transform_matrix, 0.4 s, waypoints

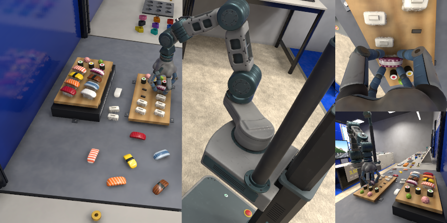R 540 9 861, 0 0 -100, 93 -38 0, 52, tips 0 -36 157, 35 0 157, 0 35 157, -35 0 157. Base. Camera -125 830 1660, 44 -60 -67, -72 -68 13
matrix: 0.375 0.927 0.002 0.540 0.927 -0.375 -0.001 0.009 -0.001 0.002 -1.000 0.861; gripper: 0.052; thumb: 0.000 -0.036 0.157; index: 0.035 0.000 0.157; middle: 0.000 0.035 0.157; ring: -0.035 0.000 0.157
base: 0.000 0.000 0.000

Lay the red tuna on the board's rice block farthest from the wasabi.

matrix: 0.375 0.927 0.002 0.540 0.927 -0.375 -0.001 0.010 0.000 0.002 -1.000 0.867; gripper: 0.063; thumb: 0.000 -0.042 0.157; index: 0.040 0.000 0.157; middle: 0.000 0.040 0.157; ring: -0.040 0.000 0.157
